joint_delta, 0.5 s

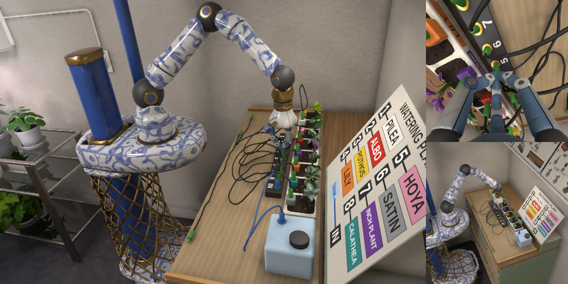R joints -37 45 -49 102 45 54 -156, 529 29 88, 0 5 -100, -56 83 4, 0, tips 0 -5 147, 4 5 148, -7 3 148. Torso joints 583. Base. Camera 622 -910 661, -31 81 -50, 95 29 -11

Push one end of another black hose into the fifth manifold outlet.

R477530487502499478513500t500507497i491493494m512495494 T499 B500500500
